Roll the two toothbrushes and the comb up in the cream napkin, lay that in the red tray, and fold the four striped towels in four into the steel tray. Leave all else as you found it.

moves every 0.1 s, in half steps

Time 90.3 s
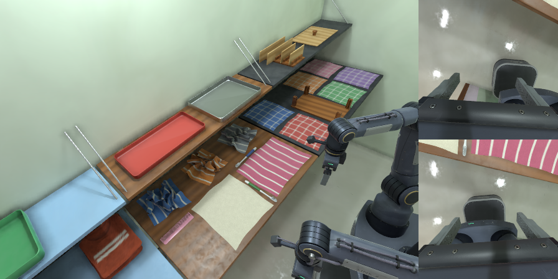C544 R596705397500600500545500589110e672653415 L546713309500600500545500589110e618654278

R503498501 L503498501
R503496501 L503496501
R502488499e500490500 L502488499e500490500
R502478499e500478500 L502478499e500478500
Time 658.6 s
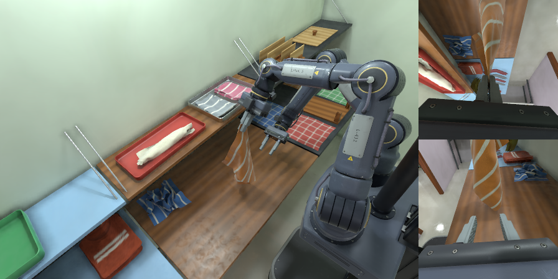C544 R544719445440546435427500568044e607620471 L511650410451581467556500417002e591586373

R496498498499498503500 L503500498500538500500
R496500498499496503500 L503498498500538500500
R498500497 L502498496500538500500
R497500495498498501500 L502498496500538500500e500480451
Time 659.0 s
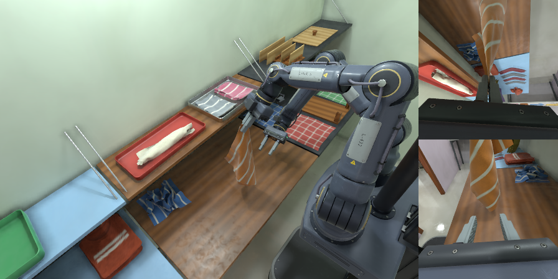C544 R543719445440544433425500567044e607621471 L512650410444581481532500405002e591581362

R497500495498498501500 L503498498500538500500
R496502498498498501500 L502498499500538500500
R495500496498496501500 L502500499500538500500
L502500496500538500500
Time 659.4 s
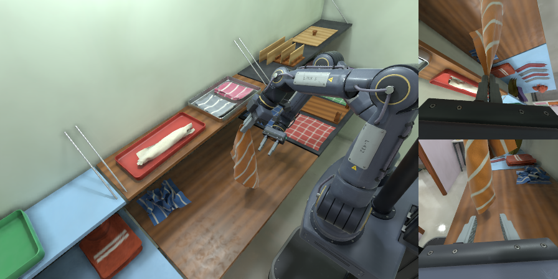C544 R542720444441543431424500565044e606623471 L512650410441581497505500400002e589577352

R497500495498498501500 L503498498502538499500
R497500495498498501500 L503498498502538499500e475488445
R497500495499498503500 L502498496500538500500
R497500495499498503500 L502498496501538502500
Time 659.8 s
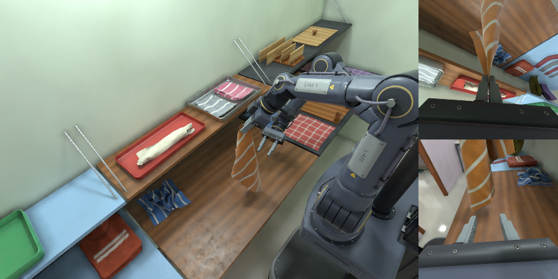C544 R541720444442542430423500564044e605624471 L512650410443581513478500403002e584574340

R497500495498498501500 L502498496500538500500
R497500495498496501500 L502500496500538500500
R497500495498496501500 L501498497500536500500
R499500494498498501500 L502498496500534500500
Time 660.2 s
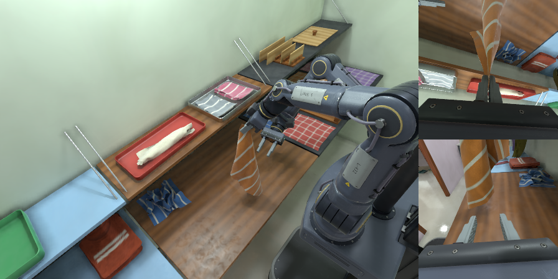C544 R541720443443540428422500562044e604625472 L513650410448581528453500412002e574573328

R499500494498498501500 L502498496500534500500
R499500494498498501500 L502498496500536500500
R497500495498496501500 L502498496500536500500
R496500493 L502498496500534500500
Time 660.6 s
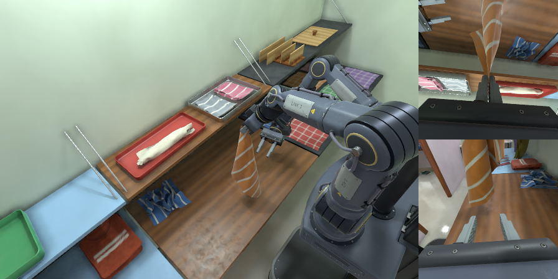C544 R540721442445539426420500560044e603627472 L513650410457581540432500426002e561576317

R496500493499498503500 L502498496500534500500
R497500495498498504500 L503498498502534499500
R497500495 L503500498502536499500e443528458
R497500495498496501500 L502500496500536500500
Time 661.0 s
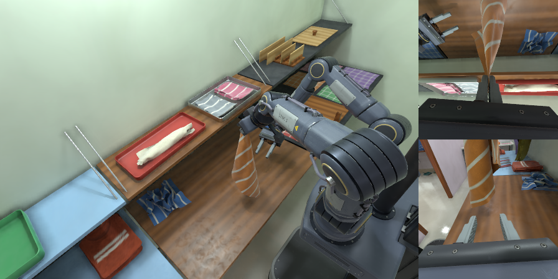C544 R539721441445537425420500559044e603628472 L513650410469581550416501446002e549581307

R496500493 L502498496500536500500
R497500495498498501500 L502498496500534500500
R497500492498498501500 L505498497500534500500e436544469
R499500494498496501500 L505498497501536502500e422556469
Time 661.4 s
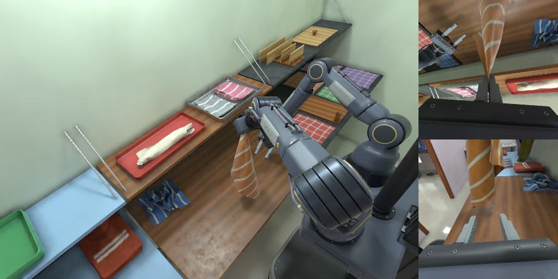C544 R538721440446536424418500558044e602629472 L513650409481581556405500468002e537588301

R496500493498496501500 L503498498500536500500e413568474
R496500493498498501500 L502498496500534500500e403584481
R496500493498498501500 L503498498500534500500e381618492
R497498495498498501500 L503498498500532500500e378636508
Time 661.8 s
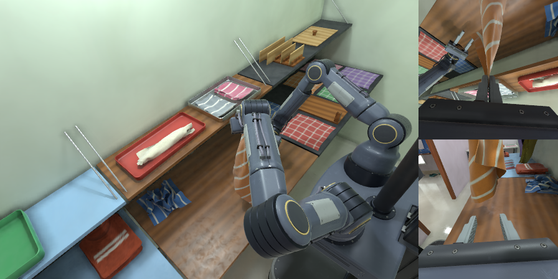C544 R537721439448535422417500556044e600631472 L513650409496581559400500493002e516606296

L502502499500518500500e426590513
hold
hold
hold
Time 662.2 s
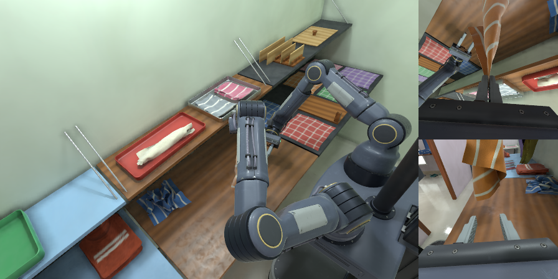C544 R537721439448534422417500556044e600631472 L513650409499581559400500498002e507618298

R502500499 L502498499
hold
hold
R502500499
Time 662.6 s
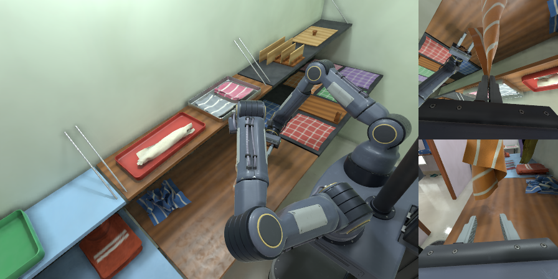C544 R536721438448534422417500556044e600631472 L513650409499581559400500497002e507618298

hold
hold
hold
hold
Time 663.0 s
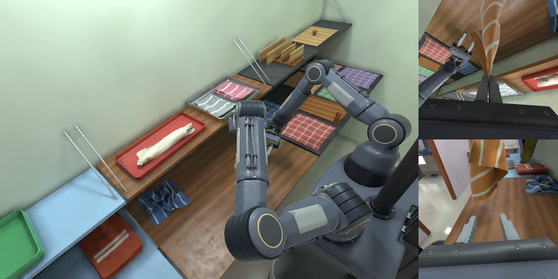C544 R536722438448534422417500556044e600631472 L513650409499581559400500497002e507618298

hold
hold
hold
hold
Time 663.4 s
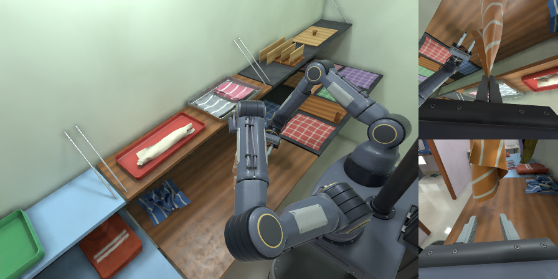C544 R536722438448534422417500556044e600631472 L513650409499581559400500497002e507618298

hold
hold
hold
hold
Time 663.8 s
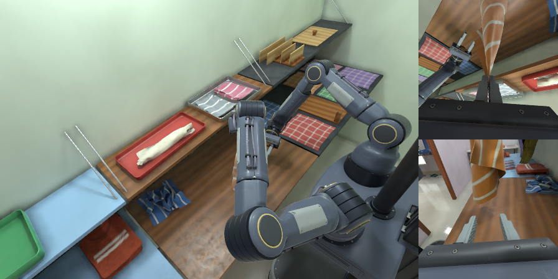C544 R536722438448534422417500556044e600631472 L513650409499581559400500497002e507618298

hold
hold
hold
hold
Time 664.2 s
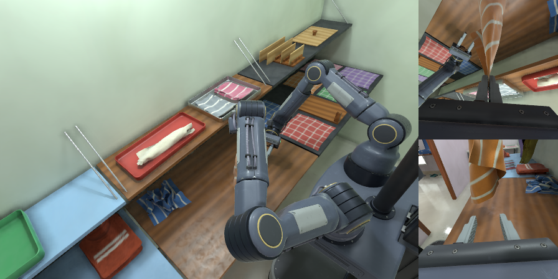C544 R536722438448534422417500556044e600631472 L513650409499581559400500497002e507618298

hold
hold
hold
hold
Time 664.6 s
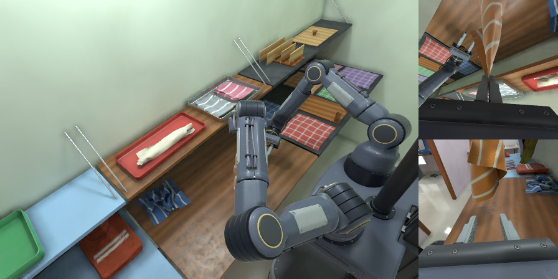C544 R536722438448534422417500556044e600631472 L513650409499581559400500497002e507618298

hold
hold
hold
hold
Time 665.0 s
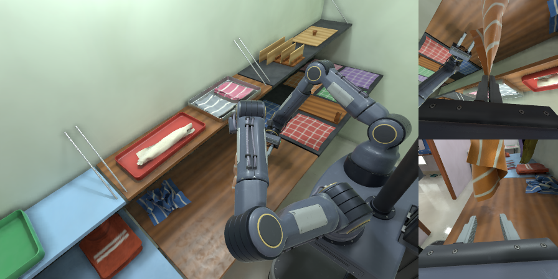C544 R536722438448534422417500556044e600631472 L513650409499581559400500497002e507618298

hold
hold
hold
hold
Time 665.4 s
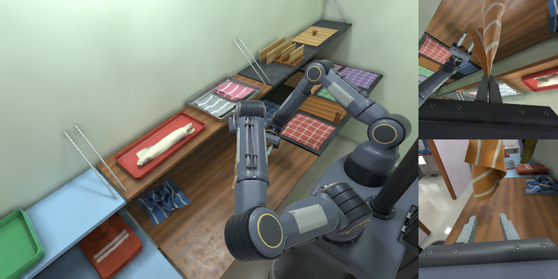C544 R536722438448534422417500556044e600631472 L513650409499581559400500497002e507618298

hold
hold
hold
hold
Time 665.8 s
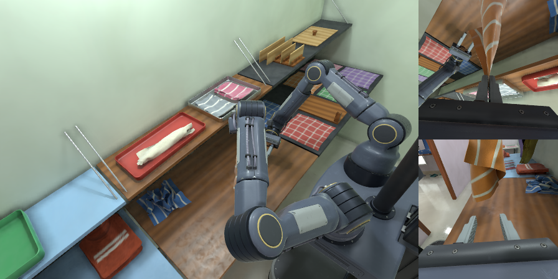C544 R536722438448534422417500556044e600631472 L513650409499581559400500497002e507618298

hold
hold
hold
hold
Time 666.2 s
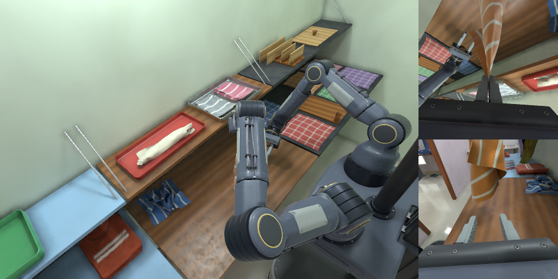C544 R536722438448534422417500556044e600631472 L513650409499581559400500497002e507618298

hold
hold
hold
hold
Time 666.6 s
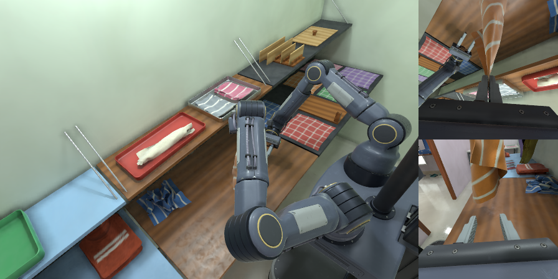C544 R536722438448534422417500556044e600631472 L513650409499581559400500497002e507618298

hold
hold
hold
hold
hold
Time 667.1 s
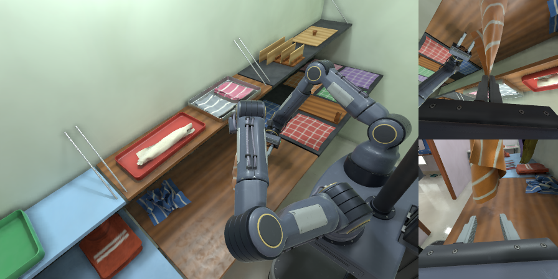C544 R536722438448534422417500556044e600631472 L513650409499581559400500497002e507618298

hold
hold
hold
hold
